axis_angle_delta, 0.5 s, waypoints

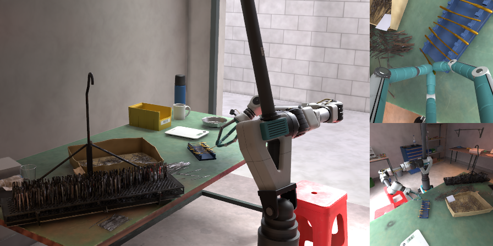R 586 -251 77, 30 68 -67, -27 -61 -74, 0, tips 0 -4 199, 8 4 199, -6 3 200. Base. Camera -1056 1460 843, 71 -65 -27, -67 -74 1

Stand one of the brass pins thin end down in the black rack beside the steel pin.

position: -0.7 1.0 1.5; rotation: -0.69 -0.54 0.49 4.7; gripper: 0.0; thumb: 0.0 0.0 0.0; index: -0.3 -0.1 -0.1; middle: 0.3 -0.1 -0.1
base: 0.0 0.1 0.0
